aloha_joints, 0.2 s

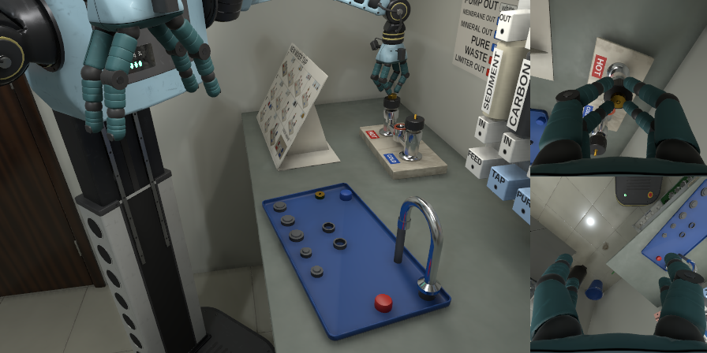R joints -21 134 47 119 -47 84 143, 366 -187 445, 0 0 -100, 0 100 0, 112, tips 19 -66 131, 19 66 131, -19 66 131, -19 -66 131. L joints 65 99 -92 64 -74 68 25, 270 708 172, 0 0 -100, 47 88 0, 11, tips 19 14 131, 19 -14 131, -19 -14 131, -19 14 131. Torso joints 827. Base. Camera 717 -435 586, -56 66 -51, 79 61 -7
[1.131, 1.720, -1.597, 1.122, -1.299, 1.184, 0.433, 0.10, 0.019, 0.014, 0.131, 0.019, -0.014, 0.131, -0.019, -0.014, 0.131, -0.019, 0.014, 0.131, -0.373, 2.342, 0.812, 2.078, -0.815, 1.459, 2.490, 1.00, 0.019, -0.066, 0.131, 0.019, 0.066, 0.131, -0.019, 0.066, 0.131, -0.019, -0.066, 0.131, 0.827, 0.000, 0.000, 0.000]

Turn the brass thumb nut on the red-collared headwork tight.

[1.092, 1.756, -1.570, 1.204, -1.308, 1.166, 1.098, 0.10, 0.019, 0.014, 0.131, 0.019, -0.014, 0.131, -0.019, -0.013, 0.131, -0.019, 0.015, 0.131, -0.373, 2.342, 0.812, 2.077, -0.815, 1.459, 2.490, 1.00, 0.019, -0.066, 0.131, 0.019, 0.066, 0.131, -0.019, 0.066, 0.131, -0.019, -0.066, 0.131, 0.827, 0.000, 0.000, 0.000]
